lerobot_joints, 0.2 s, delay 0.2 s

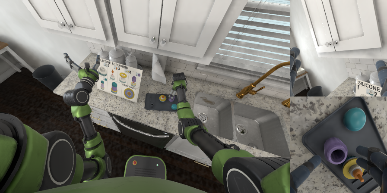R joints -5 28 66 -16 -72 -144, 655 -185 989, -19 11 -98, -85 48 22, 60, tips 0 -39 145, 12 38 147, -12 39 147. L joints 21 -5 142 37 -56 43, 561 366 1416, 86 47 21, 51 -79 -34, 126, tips 0 75 145, 12 -74 147, -12 -74 147. Torso joints 804. Base. Head 5 57. Camera 104 7 1796, 54 5 -84, 9 -100 0
{"right_j1.pos": -4.6, "right_j2.pos": 28.4, "right_j3.pos": 66.3, "right_j4.pos": -15.7, "right_j5.pos": -71.9, "right_j6.pos": -143.9, "right_grip.pos": 48, "right_thumb_x.pos": 0.0, "right_thumb_y.pos": -39.3, "right_thumb_z.pos": 145.3, "right_index_x.pos": 11.5, "right_index_y.pos": 38.1, "right_index_z.pos": 146.5, "right_middle_x.pos": -11.5, "right_middle_y.pos": 38.5, "right_middle_z.pos": 146.6, "left_j1.pos": 21.1, "left_j2.pos": -4.8, "left_j3.pos": 141.7, "left_j4.pos": 36.5, "left_j5.pos": -56.3, "left_j6.pos": 42.5, "left_grip.pos": 100, "left_thumb_x.pos": 0.0, "left_thumb_y.pos": 75.2, "left_thumb_z.pos": 145.4, "left_index_x.pos": 11.5, "left_index_y.pos": -74.0, "left_index_z.pos": 146.6, "left_middle_x.pos": -11.5, "left_middle_y.pos": -74.0, "left_middle_z.pos": 146.6, "t1.pos": 803.5, "forward.pos": 0.0, "left.pos": 0.0, "turn_left.pos": 0.0, "pan.pos": 4.9, "tilt.pos": 57.1}

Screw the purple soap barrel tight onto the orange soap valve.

{"right_j1.pos": -4.5, "right_j2.pos": 29.0, "right_j3.pos": 59.5, "right_j4.pos": -16.3, "right_j5.pos": -66.0, "right_j6.pos": -142.2, "right_grip.pos": 48, "right_thumb_x.pos": 0.0, "right_thumb_y.pos": -38.9, "right_thumb_z.pos": 145.3, "right_index_x.pos": 11.5, "right_index_y.pos": 38.5, "right_index_z.pos": 146.4, "right_middle_x.pos": -11.5, "right_middle_y.pos": 38.2, "right_middle_z.pos": 146.6, "left_j1.pos": 21.1, "left_j2.pos": -4.8, "left_j3.pos": 141.7, "left_j4.pos": 36.5, "left_j5.pos": -56.3, "left_j6.pos": 42.5, "left_grip.pos": 100, "left_thumb_x.pos": 0.0, "left_thumb_y.pos": 75.2, "left_thumb_z.pos": 145.4, "left_index_x.pos": 11.5, "left_index_y.pos": -74.1, "left_index_z.pos": 146.5, "left_middle_x.pos": -11.5, "left_middle_y.pos": -74.1, "left_middle_z.pos": 146.5, "t1.pos": 803.6, "forward.pos": 0.0, "left.pos": -0.1, "turn_left.pos": 0.0, "pan.pos": 4.9, "tilt.pos": 57.1}
